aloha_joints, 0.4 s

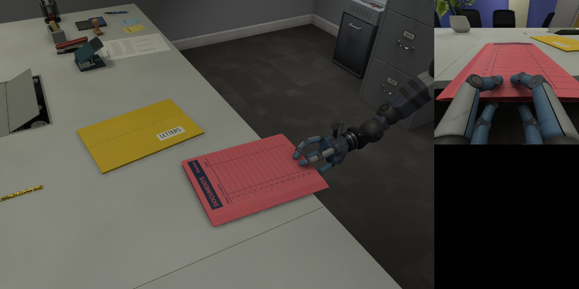R joints 25 -6 56 -20 28 122, 415 -85 8, 98 -13 -18, -21 -69 -69, 25, tips 0 -19 147, 20 0 147, 0 21 147, -20 0 147. Torso joints 409. Base. Camera 1021 458 726, -39 -66 -64, -86 51 0
[0.444, -0.108, 0.985, -0.350, 0.482, 2.128, 0.16, 0.000, -0.019, 0.147, 0.020, 0.000, 0.147, 0.000, 0.021, 0.147, -0.020, 0.000, 0.147, 0.409, 0.000, 0.000, 0.000]

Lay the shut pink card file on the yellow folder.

[0.445, -0.114, 0.998, -0.352, 0.481, 2.132, 0.04, 0.000, -0.013, 0.144, 0.012, 0.000, 0.144, 0.000, 0.014, 0.144, -0.012, 0.000, 0.144, 0.409, 0.000, 0.000, 0.000]
